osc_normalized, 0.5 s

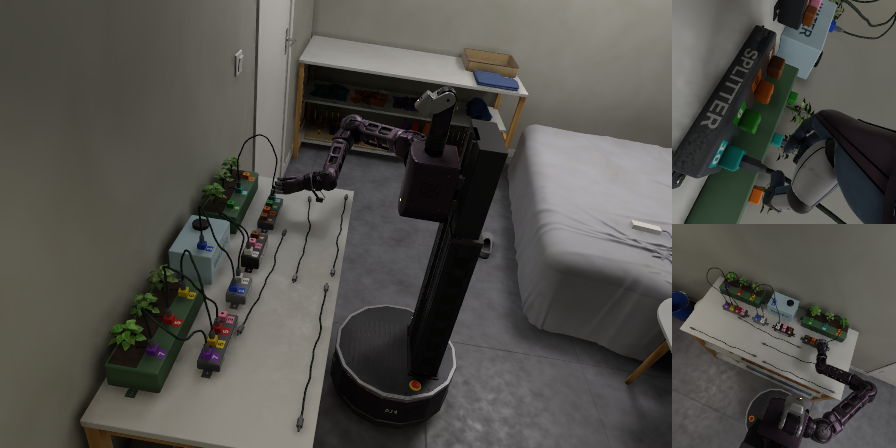R 575 -100 92, 82 -44 -36, 51 85 12, 13, tips 14 21 90, 14 58 91, 5 36 62, -9 34 55, -18 33 50. Base. Camera 281 1501 1075, 3 -82 -57, -99 -11 12

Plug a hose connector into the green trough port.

[-0.176, 0.129, 0.149, 0.259, 0.455, -0.014, 0.67, 0.000, 0.000, 0.000, 0.000, 0.000, 0.000, 0.000, 0.000, 0.000, 0.000, 0.000, 0.000, 0.000, 0.000, 0.000, 0.000, 0.000, 0.000]
